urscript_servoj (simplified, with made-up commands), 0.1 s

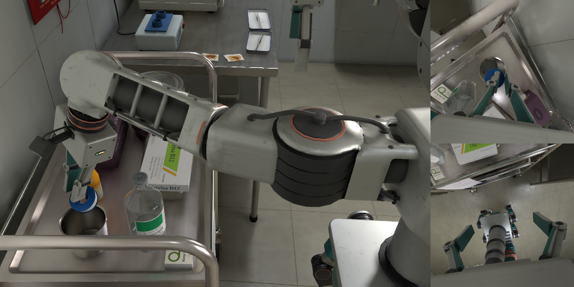R joints 113 33 -81 119 -108 122 -133, 398 -131 1087, 0 0 -100, 0 -100 0, 144. L joints 94 8 -89 40 -124 87 -126, 819 151 933, 34 -5 -94, 68 -68 28, 15. Torso joints 259. Camera 512 688 1489, 6 -78 -63, -100 -7 0
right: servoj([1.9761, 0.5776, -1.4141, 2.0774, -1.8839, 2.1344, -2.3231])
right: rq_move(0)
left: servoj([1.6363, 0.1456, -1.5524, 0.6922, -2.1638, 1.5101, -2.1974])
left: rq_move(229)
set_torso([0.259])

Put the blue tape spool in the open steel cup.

left: servoj([1.6245, 0.1376, -1.5416, 0.6428, -2.1500, 1.4987, -2.2080])
left: rq_move(234)
